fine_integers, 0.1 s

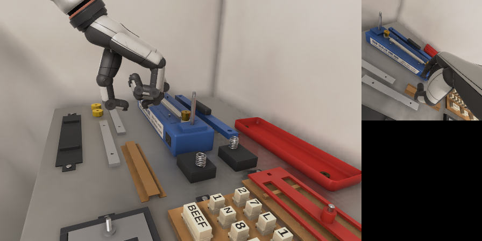R 525 -20 92, 0 0 -100, 95 -33 0, 13, tips 24 42 154, 25 91 156, 9 62 105, -14 57 94, -30 56 84. Base. Camera 270 -430 266, 64 67 -38, 73 -68 5
52548,-1987,9218,-25540,-18215,24,1315,2441,4172,15414,2477,9078,15604,890,6156,10497,-1426,5746,9361,-2999,5560,8431,0,0,0

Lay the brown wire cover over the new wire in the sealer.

51501,-4034,8980,-25574,-18210,90,1301,2446,4168,15439,2470,9098,15605,885,6168,10535,-1441,5760,9373,-2948,5553,8414,6,1,5
